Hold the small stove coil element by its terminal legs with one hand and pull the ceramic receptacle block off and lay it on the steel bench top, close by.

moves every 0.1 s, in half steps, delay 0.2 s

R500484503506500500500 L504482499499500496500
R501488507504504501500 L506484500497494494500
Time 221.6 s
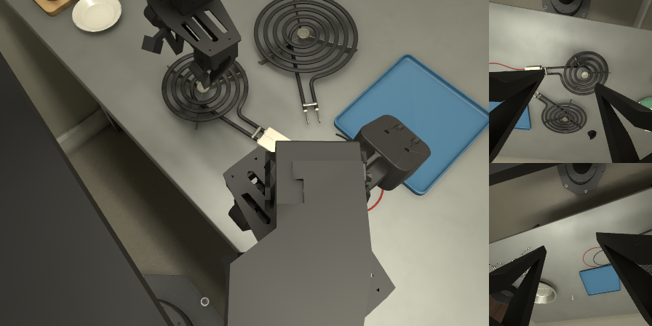C567 R510611270500600499441501581066 L483622336499600500441499581066

R503492517506512506500 L507488501494482494500
R507500530504520510500 L511494503490470496500
R514508545504528516500 L514502506487458496500
R516514557504532518500 L515510507486454497500
R516516562504534518500 L515516507486452497500
R515518564504534518500 L516518504484452498500
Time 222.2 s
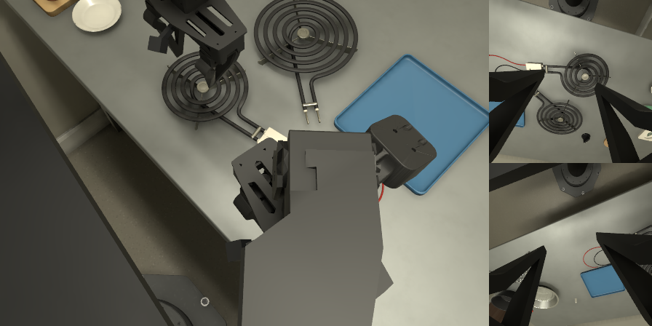C567 R511613274494600499450498586066 L485623336500600496429503570066

R513518562504534518500 L514518503484450498500
R511518562504534518500 L516518502484450498500
R512516561504534518500 L517518503484450498500
R511516562507534518500 L518520502484452496500
R511516562507534518500 L518520502484452496500
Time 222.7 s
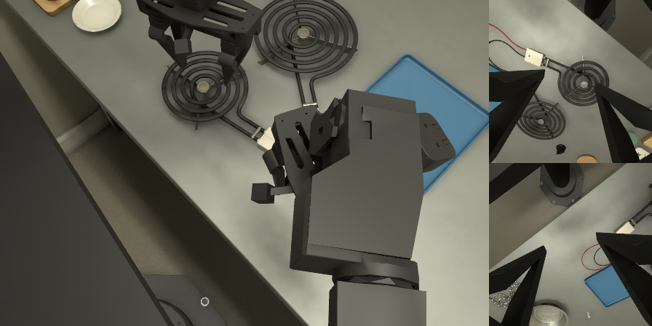C567 R513619286482598501472494596066 L487628337503599487409508541066

R511516565507534518500 L517518500484452496500
R511516565504534518500 L517518500484450498500
R509518564504532518500 L516518499484450498500
R508518562504532518500 L516520499484450498500
R506520561507532518500 L517518497486450497500
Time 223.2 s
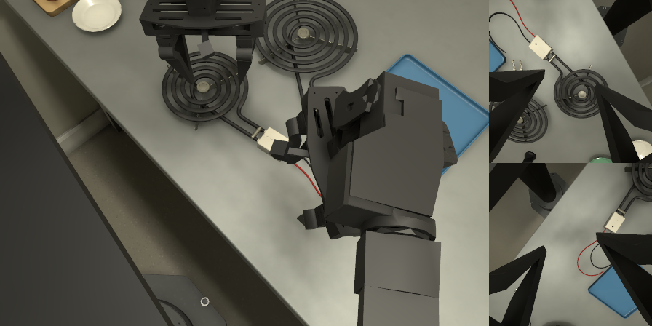C567 R515626297471595507497491600066 L490633337509597479401511507066

R506518564507534518500 L517518497486450497500
R503520564507534518500 L518518496484450496500
R503520564505534517500 L517520497483452497500
R501522561505534517500 L517520497483452497500
R499522559507534518500 L517518497484450498500
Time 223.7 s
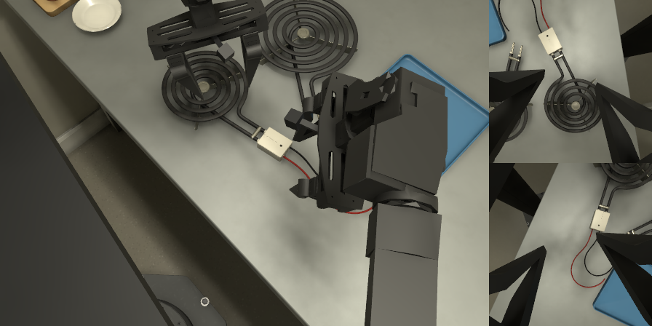C567 R516633308462591515520493598066 L493638337518595474405510471066

R496524559507534518500 L517518495486450497500
R495524558507534518500 L517518495486450497500
R492522552507534518500 L514516492486452497500
R490518544507534518500 L513512490486452497500
R490510535507530516500 L511508492486458497500
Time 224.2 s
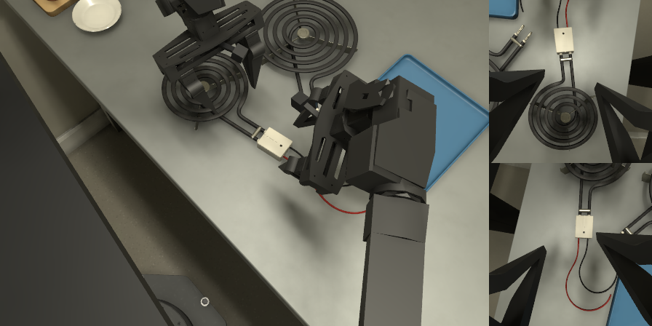C567 R515642318456586525543497590066 L495643336527592473421505439066

R490508524504524513500 L511504492490466496500
R491504514503516509500 L509498494493478496500
L506494494
R493492507
hold
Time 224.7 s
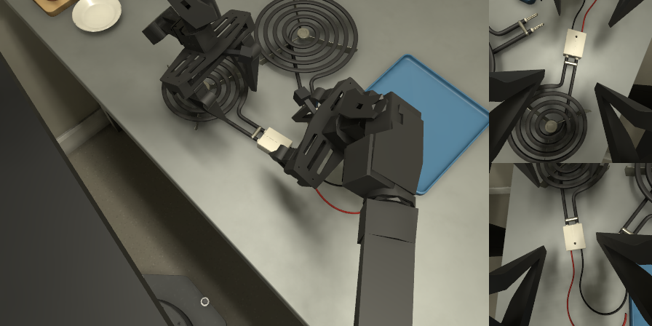C567 R513647323453582534559500581066 L497647335534590474439500421066

hold
R489498508506502503500 L511500492
R484512513507504504500 L517514489500498497500
R480528514508506506500 L523530486500496497500
R480538514510506507500 L528534486
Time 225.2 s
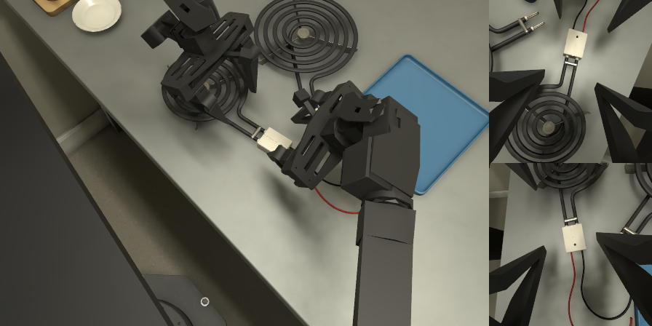C567 R513649323453581535560500580066 L497649335534590474440500420066

R483538514510506507500 L527534488
R487536513508506506500 L526530489501498496500
R491524511 L520520492
R494516508506504503500 L518510493
R493504507 L516500496
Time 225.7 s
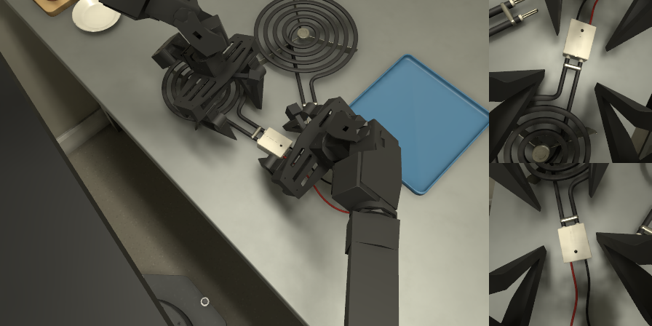C567 R510658325451578540563499578066 L499658333534591475441500419066

L514494497
R494494506
hold
hold
L513488496
L513492496
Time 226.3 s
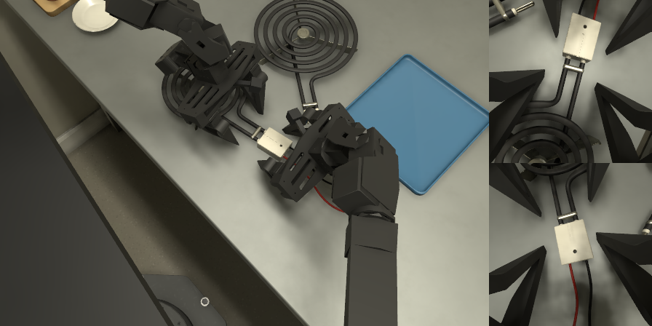C567 R510659325451577541564500577066 L500660333534591476441500419066

hold
hold
hold
hold
R494494506504498496460 L511484497499500496460
R494494506504498496460 L511484497499500496460
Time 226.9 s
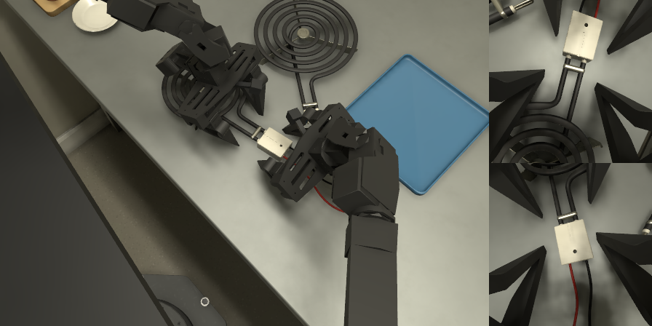C567 R510659325451577541564500577066 L500661333534591476442500419066

R496494507504498496460 L511486497499500496460
R496494504503498497490 L513486499500500494471
R496494504503498497490
R496494504503498497490
R509492497503500497500 L507482504499496496500
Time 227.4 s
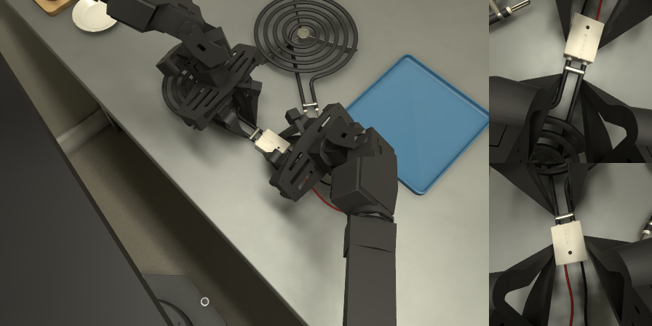C567 R510659325451577541564500576034 L500661332534591476440501420025

R533488485503502497500 L496480507499494496500
R558486471503506497500 L487478510499492499500
R583486459501508496500 L479478515
R605486459501506496500 L478480527500490500500
R628486465503498494500 L484480541
R642486471 L492480552
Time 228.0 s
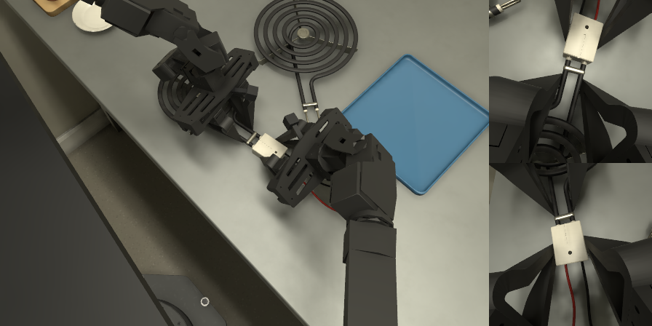C567 R508660322449576541563501577034 L497661329533591475440500420025

R647486476501520493500
R650490482503538492500 L501484566
R650490482503550492500
hold
R649488486501526493500 L505482568501488499500
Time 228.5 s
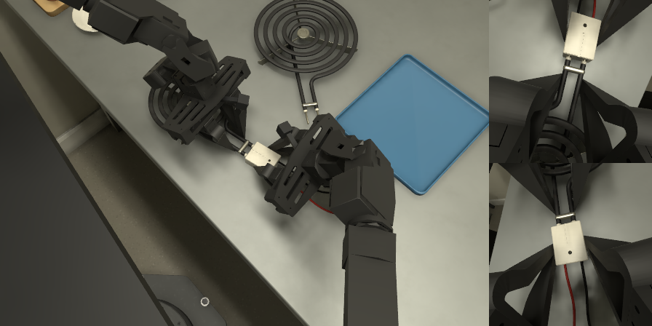C567 R506659319448575540561501579034 L495660326533591474440499420025

R650486490501506493500
R651486492501492493500
R649492492501498493500
R646494489501518493500
R623490492503538494500 L508482554
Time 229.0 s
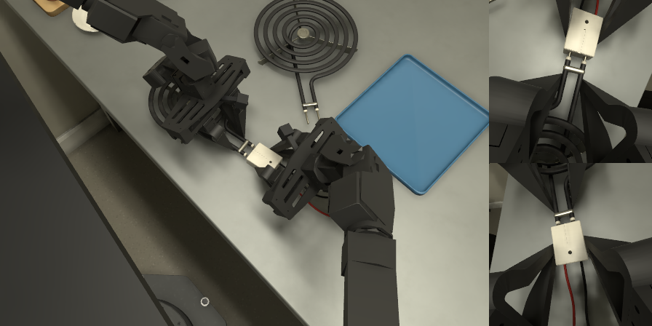C567 R508659319447576538559501581034 L495660327534591474440500420025

R557486498504540496500
hold
R524484502504504496500
R521484504504482496500
R523486506504470496500
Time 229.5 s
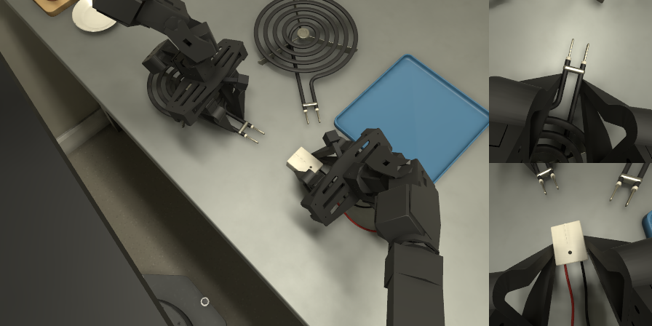C567 R522660317456577546573501568034 L495661335533591477444499417025

hold
R516486504504500499500
R511486506504512499500
R510486504503514497500
R510486504504508496500
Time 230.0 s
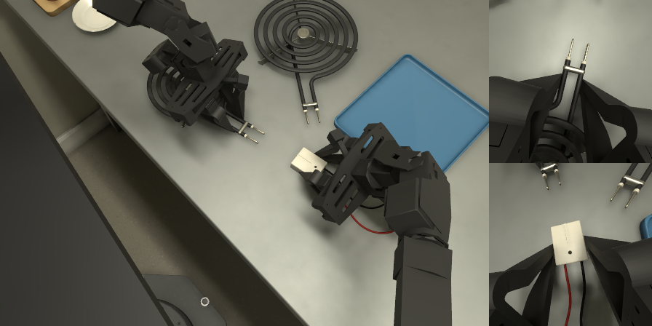C567 R524660317451577542565500576034 L495661335533591477444499417025

hold
hold
R507486504504500496532 L506476497500500494540
L506476497500500494540
L507476499500500494537
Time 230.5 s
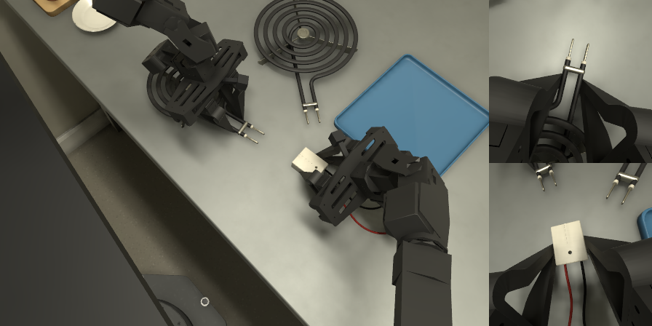C567 R524660317453577544569501572039 L495661335533591477444499417025

hold
R493474501 L511466514
R493452501 L508442506
R497418497 L504410504
R504378496 L498370510
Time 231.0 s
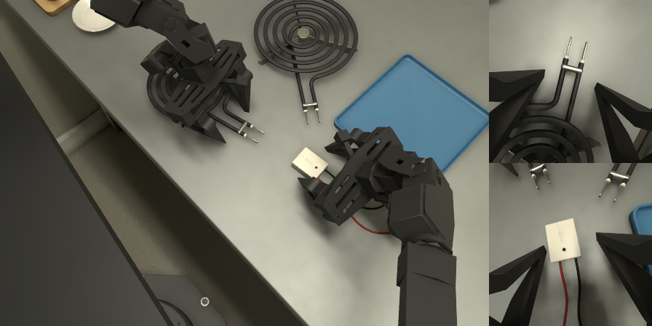C567 R526660317455577545571500571065 L494661335533592477444499417066

R517338495 L494346517
R530318490 L487334524
R541324488 L481342527
R544342488 L483360525
R534374492 L487390521
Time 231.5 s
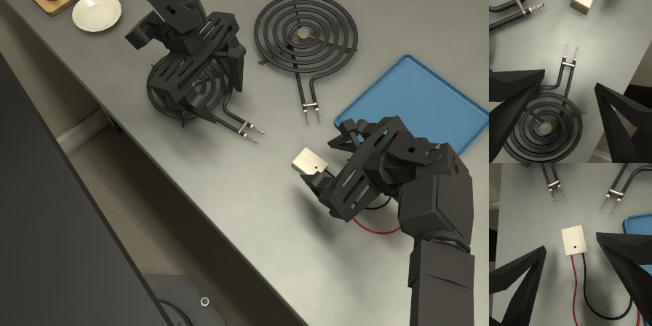C567 R527644313453578541568503573066 L490642337532592477444498417066

R520406497 L496422513
hold
hold
R504444507
hold
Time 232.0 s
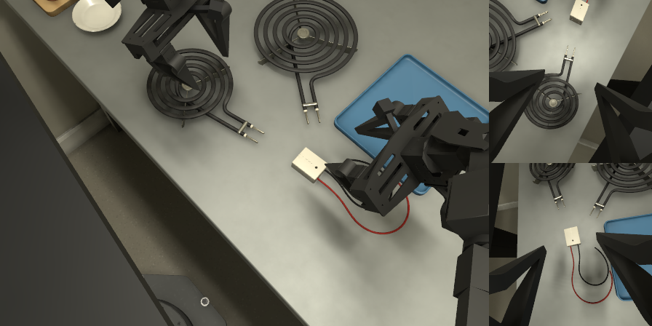C567 R532632311453578541569503573066 L487630340532592477444499417066

hold
hold
hold
hold
hold
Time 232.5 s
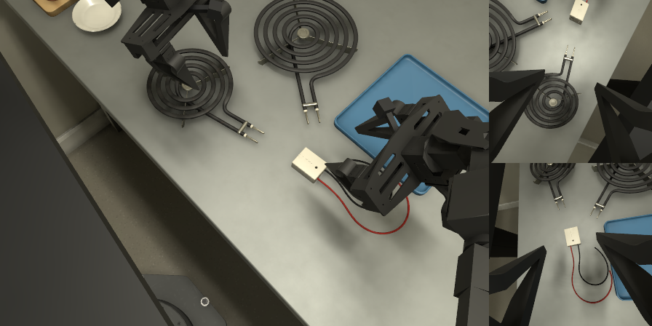C567 R532632311453578541569502573066 L487630340532592477444499417066

hold
hold
hold
hold
hold
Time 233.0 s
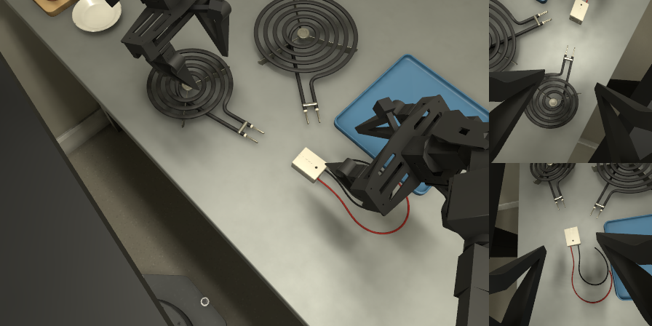C567 R532632311453578541569502573066 L487630340532592477444499417066

done
